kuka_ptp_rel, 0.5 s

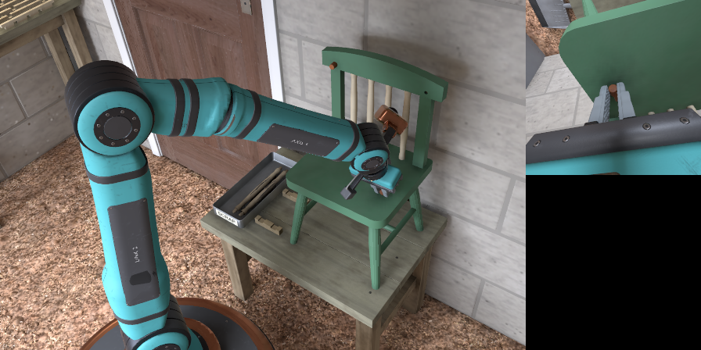R joints 47 3 123 20 34 -42, 516 -433 287, 38 -14 -92, 34 94 0, 14. Camera -439 -550 1242, 67 30 -68, 32 -94 -11

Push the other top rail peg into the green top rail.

PTP_REL {A1 0.26, A2 -2.36, A3 -3.33, A4 -1.58, A5 5.03, A6 2.14}
GRIP(0.3)
